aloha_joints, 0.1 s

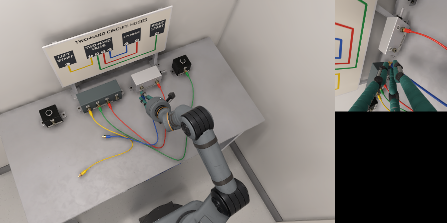R joints 70 -75 54 109 13 -40 -141, 697 -106 114, 78 4 -63, -27 -88 -38, 17. Torso joints 817. Camera 175 185 1326, 30 -27 -91, -46 -88 11
[1.218, -1.303, 0.949, 1.903, 0.227, -0.697, -2.462, 0.13, 0.817]

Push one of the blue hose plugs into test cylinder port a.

[1.196, -1.233, 1.046, 1.812, 0.210, -0.704, -2.453, 0.00, 0.817]
